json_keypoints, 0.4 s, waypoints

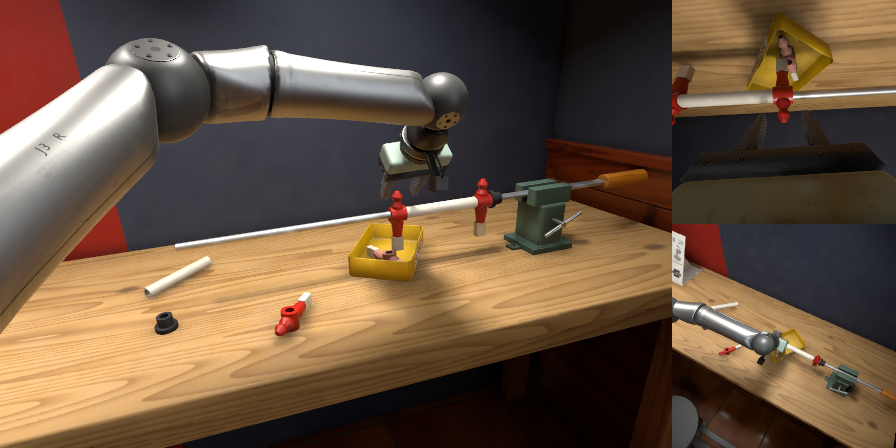R 569 -516 177, 66 0 -75, -2 100 -2, 50. Base. Camera -100 -237 383, 92 -20 -35, -24 -97 -7
{"arm": {"points": [489.8, -516.0, 266.3, 570.4, -551.3, 177.4, 568.6, -481.0, 175.8]}, "base": [0.0, 0.0, 0.000]}

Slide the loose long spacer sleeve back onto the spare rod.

{"arm": {"points": [501.2, -454.5, 305.2, 573.4, -493.9, 211.0, 549.3, -430.4, 192.3]}, "base": [0.0, -0.1, 0.000]}
